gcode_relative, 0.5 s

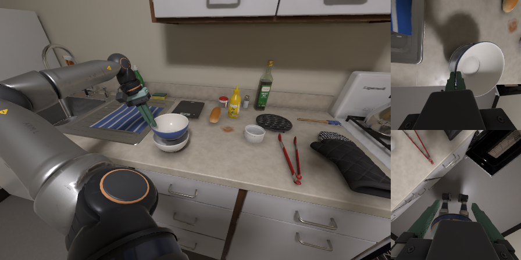R 410 13 1221, 0 0 -100, 0 -100 0, 80. L 207 598 1034, 26 -15 -95, 83 -47 30, 3. Camera 86 76 1343, 43 71 -55, 85 -52 0

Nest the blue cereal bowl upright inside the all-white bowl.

T2 G91 G1 X-1.5 Y-1.0 Z-26.9 A0.0 B0.0 C0.0 S0.0
